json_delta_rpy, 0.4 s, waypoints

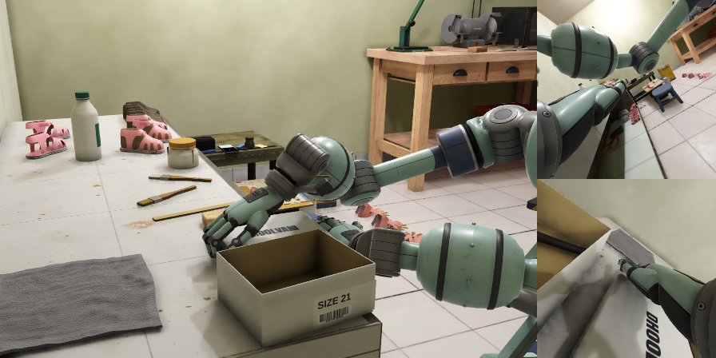R 683 -342 645, 14 -3 -99, 95 -27 14, 0, tips 65 96 80, 23 84 105, 5 84 111, -14 83 107. L 481 -291 594, -21 -46 -86, 26 83 -50, 28, tips 55 -104 74, 26 -141 100, 4 -153 102, -18 -145 97. Camera 1169 377 1070, -58 -76 -30, -80 60 0

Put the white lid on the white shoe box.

{"right": {"position": {"x": 2.0, "y": 4.0, "z": 13.0}, "rotation": {"roll": -0.1, "pitch": -0.1, "yaw": 0.1}, "index": {"index_x": 0.0, "index_y": -8.0, "index_z": -1.5}, "middle": {"middle_x": 0.0, "middle_y": -0.6, "middle_z": -0.6}, "ring": {"ring_x": 1.1, "ring_y": -10.2, "ring_z": -3.1}}, "left": {"position": {"x": 2.5, "y": 3.1, "z": 14.4}, "rotation": {"roll": 0.9, "pitch": 1.4, "yaw": -0.3}, "grip": 0.30, "thumb": {"thumb_x": 0.0, "thumb_y": 0.7, "thumb_z": 0.3}, "index": {"index_x": 0.5, "index_y": -2.9, "index_z": -4.3}, "middle": {"middle_x": -0.5, "middle_y": 0.2, "middle_z": -0.1}, "ring": {"ring_x": -0.2, "ring_y": 0.2, "ring_z": -0.1}}}
